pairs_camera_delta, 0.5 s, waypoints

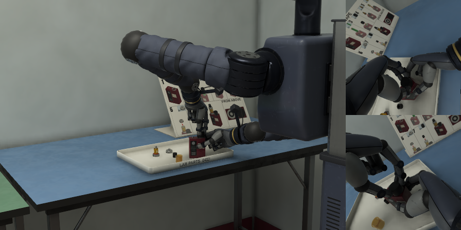R 97 109 1806, -90 43 7, -3 -20 98, 23, tips 15 27 124, 23 65 126, 6 65 125, -10 43 56, -22 42 51. L 102 60 1794, 1 98 20, -30 20 -93, 20, tips 15 -29 124, 25 -64 125, 6 -64 125, -10 -42 57, -22 -42 52. Base. Camera 532, -2 -98 -21

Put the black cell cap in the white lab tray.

R: position x=+0 y=+0 z=+0 rotation rx=+0.1 ry=+0.1 rz=+0.0 grip=-15 thumb thumb_x=+4 thumb_y=+32 thumb_z=-12 index index_x=-3 index_y=-19 index_z=-7 middle middle_x=-1 middle_y=-11 middle_z=-4 ring ring_x=+0 ring_y=-1 ring_z=+0 little little_x=+1 little_y=-1 little_z=+1 | L: position x=+0 y=-1 z=+0 rotation rx=-0.8 ry=-48.0 rz=-10.0 grip=-15 thumb thumb_x=+2 thumb_y=-19 thumb_z=-6 index index_x=-2 index_y=+9 index_z=-3 middle middle_x=+0 middle_y=+9 middle_z=-3 ring ring_x=+0 ring_y=+0 ring_z=+0 little little_x=+0 little_y=+0 little_z=-1
